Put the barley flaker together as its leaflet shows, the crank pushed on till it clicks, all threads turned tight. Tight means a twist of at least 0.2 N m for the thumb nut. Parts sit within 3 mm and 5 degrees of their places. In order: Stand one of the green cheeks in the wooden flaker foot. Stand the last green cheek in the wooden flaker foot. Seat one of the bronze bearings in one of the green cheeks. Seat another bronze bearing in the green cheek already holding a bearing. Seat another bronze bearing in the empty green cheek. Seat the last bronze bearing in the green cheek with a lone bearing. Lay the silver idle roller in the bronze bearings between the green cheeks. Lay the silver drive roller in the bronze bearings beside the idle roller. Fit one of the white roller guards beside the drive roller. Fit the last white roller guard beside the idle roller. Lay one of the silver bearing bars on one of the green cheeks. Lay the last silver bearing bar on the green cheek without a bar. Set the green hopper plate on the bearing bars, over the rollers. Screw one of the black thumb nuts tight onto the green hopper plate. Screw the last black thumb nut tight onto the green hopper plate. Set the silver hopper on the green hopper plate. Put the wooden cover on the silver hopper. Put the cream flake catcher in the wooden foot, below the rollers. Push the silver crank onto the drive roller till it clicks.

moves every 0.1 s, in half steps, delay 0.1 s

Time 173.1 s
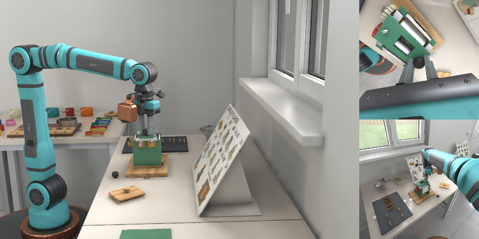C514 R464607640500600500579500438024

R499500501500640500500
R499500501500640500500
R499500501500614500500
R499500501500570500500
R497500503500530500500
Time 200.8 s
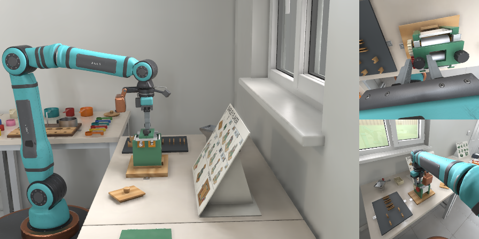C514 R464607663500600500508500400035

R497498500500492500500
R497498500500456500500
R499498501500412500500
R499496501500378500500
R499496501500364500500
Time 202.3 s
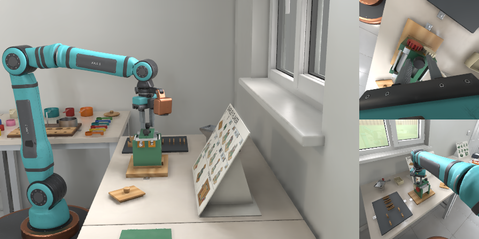C514 R464606663499600500567500574035

R499498501500362500500
R499498501500360500500
R497498500501362501500
R497498500500362500500
R497496500501362501500
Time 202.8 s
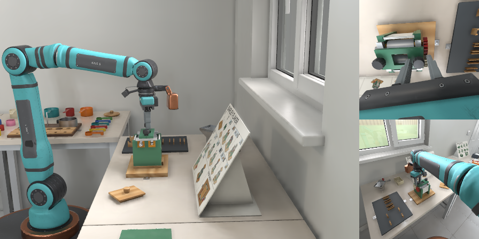C514 R464607663500600499472500596035

R497496500501362499500
R500496500501362501500
R500498500500362500500
R500498500500360500500
R497498500500360500500
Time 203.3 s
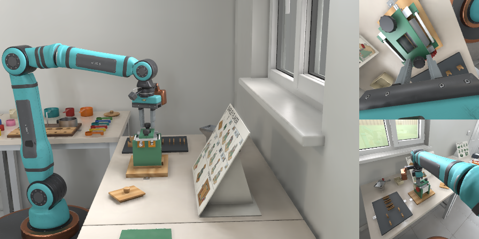C514 R464606663500600500404500527035

R497496500500362500500
R497496500500362500500
R499498501500362500500
R499498501499368501500
R499498501499406501500
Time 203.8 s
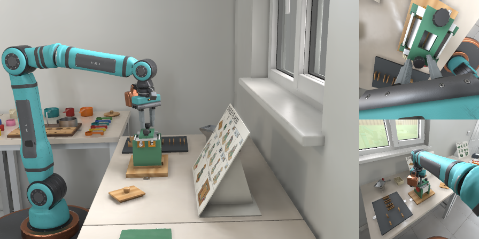C514 R464606663501600500426501432035

hold
hold
R497498500500498500500
hold
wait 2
R499498501500500500465
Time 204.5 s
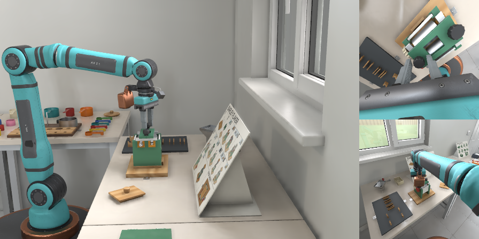C514 R463606663500600500451500413035

hold
hold
hold
R499498501500524500500
R500498500500568500500
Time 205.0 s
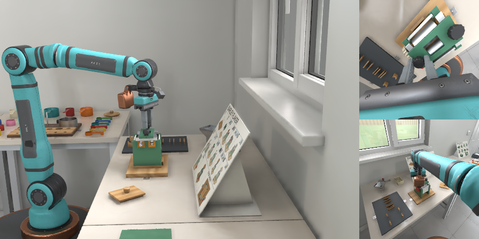C514 R463606663500600500451500413025

R500498500500610500500
R500498500500632500500
R500498500500638500500
R500498500500640500500
R500498500500640500500
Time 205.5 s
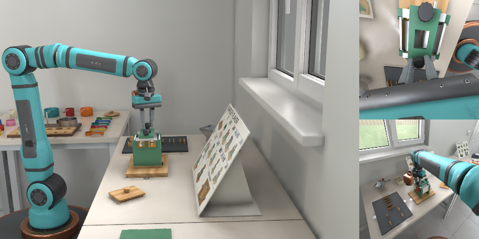C514 R464606663500600500403500475025

R500498500500640500500
R499498499500640500500
R499498499500640500500
R497498500500640500500
R497498500500640500500
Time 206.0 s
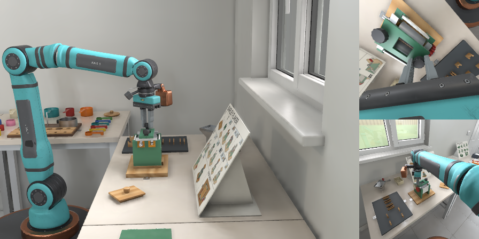C514 R464606663500600500428500570025

R497498500500640500500
R497498500500638500500
R497498500500638500500
R497498500500640500500
R497498500500640500500
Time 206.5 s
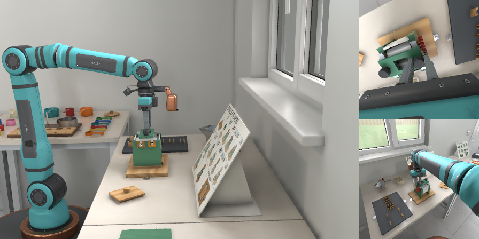C514 R464606663500600500522500598025

R497498500500640500500
R497498500500638500500
R497498500500640500500
R499498501500640500500
R499498501500640500500
